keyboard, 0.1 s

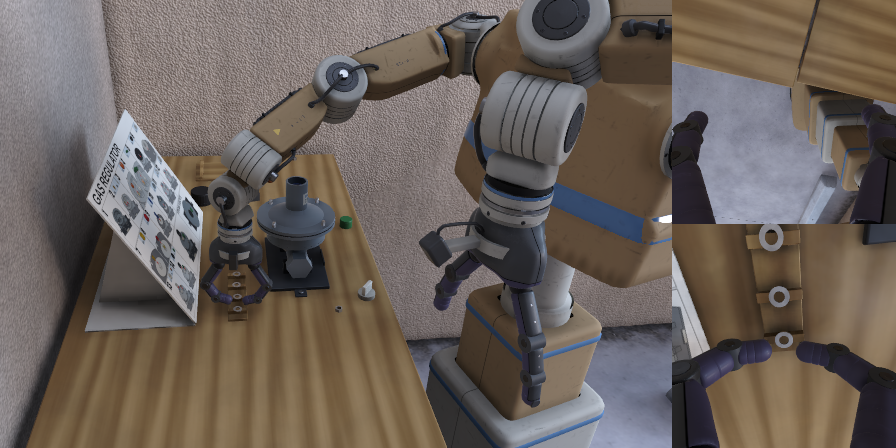R -146 688 891, 0 100 0, 100 0 2, 18, tips 0 -18 130, 0 17 131. L 170 393 466, 0 100 0, -41 0 91, 126, tips 0 75 146, 0 -74 147. Base. Camera 714, 3 49 87, 100 -5 0

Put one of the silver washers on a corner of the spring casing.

R> f4 s1
